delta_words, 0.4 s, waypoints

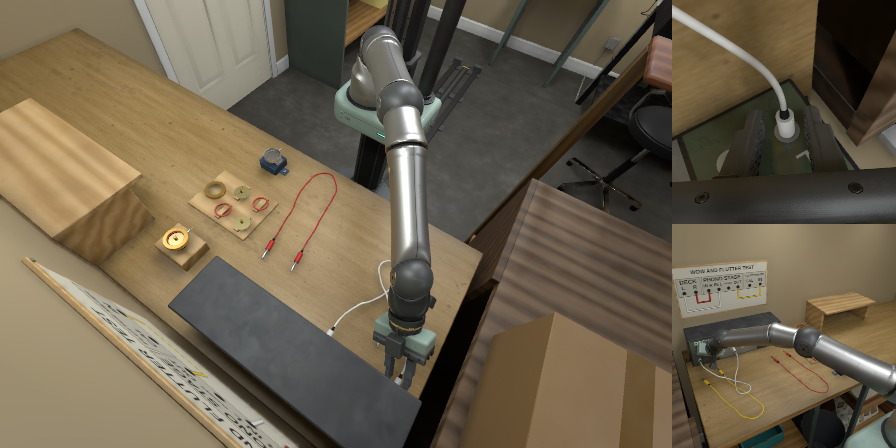R 172 684 47, -1 73 -68, 74 -45 -49, 30. Base. Camera 742, 6 86 51, 100 -6 0

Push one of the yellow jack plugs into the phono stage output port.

R left 1 up 28 away 51 tipaway 4 ccw 3 tipleft 7 B500500500
